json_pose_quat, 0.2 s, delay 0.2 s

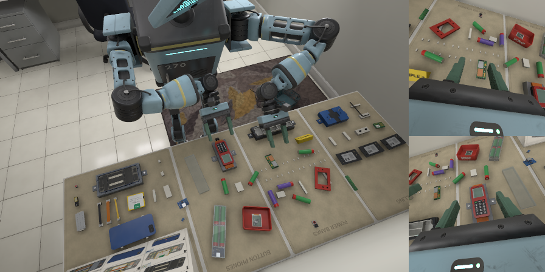R 476 72 110, 81 10 -57, 12 -99 0, 80. L 550 294 90, 81 9 -58, 10 -99 0, 50. Camera 926 -66 869, -52 8 -85, 20 98 -3
{"right": {"position": [0.476, 0.072, 0.110], "rotation": [0.027, -0.885, -0.053, -0.461], "gripper": 0.080}, "left": {"position": [0.550, 0.294, 0.090], "rotation": [0.025, -0.886, -0.046, -0.460], "gripper": 0.050}}

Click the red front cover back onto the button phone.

{"done": true}
